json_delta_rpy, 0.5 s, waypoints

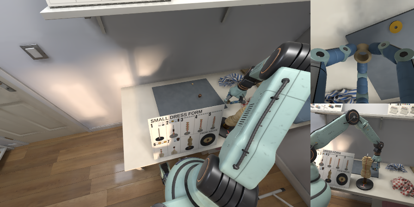R 360 -441 98, 1 -2 -100, 79 61 -1, 23, tips 0 -19 146, 18 10 146, -17 10 146. Base. Camera 42 194 725, 55 -13 -82, -22 -97 0

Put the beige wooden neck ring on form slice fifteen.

{"arm": {"position": {"x": -48.7, "y": 28.7, "z": 176.6}, "rotation": {"roll": 0.5, "pitch": 0.1, "yaw": -3.7}, "grip": 0.06, "thumb": {"thumb_x": 0.0, "thumb_y": 6.4, "thumb_z": -2.6}, "index": {"index_x": -8.6, "index_y": -4.6, "index_z": -4.0}, "middle": {"middle_x": 8.1, "middle_y": -4.9, "middle_z": -4.1}}, "base": {"forward": 0.0, "left": -0.1, "turn_left": 0.0}}
